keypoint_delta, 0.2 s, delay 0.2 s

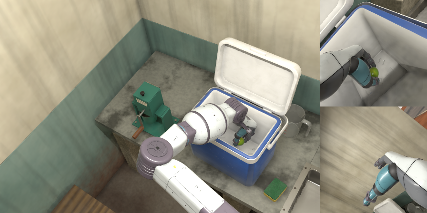R 525 746 553, -59 -5 81, 81 -5 59, 119, tips 21 -14 152, 30 130 154, 6 130 155. L 135 1513 891, -31 92 -22, -73 -38 -56, 38, tips 22 -27 153, 30 -85 154, 6 -85 154. Camera 1677, -13 79 59, 99 16 0

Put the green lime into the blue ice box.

R501500500499500500499500500 L500579500513508509491495492t501487498i500508498m500505498
